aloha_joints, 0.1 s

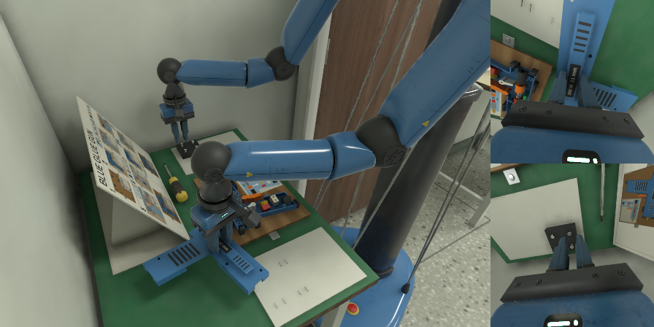R joints 15 20 76 0 -96 69, 545 -337 862, 0 0 -100, 99 11 0, 18. L joints -12 22 74 0 -96 -56, 558 115 867, 0 0 -100, 93 37 0, 25. Torso joints 753. Base. Camera 661 542 1432, -28 -73 -62, -93 37 -1
[-0.207, 0.379, 1.297, 0.001, -1.676, -0.983, 0.27, 0.256, 0.353, 1.320, 0.000, -1.671, 1.210, 0.19, 0.753, 0.000, 0.000, 0.000]

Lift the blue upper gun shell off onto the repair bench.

[-0.187, 0.393, 1.237, -0.003, -1.630, -1.214, 0.12, 0.256, 0.353, 1.320, 0.000, -1.671, 1.210, 0.19, 0.753, 0.000, 0.000, 0.000]
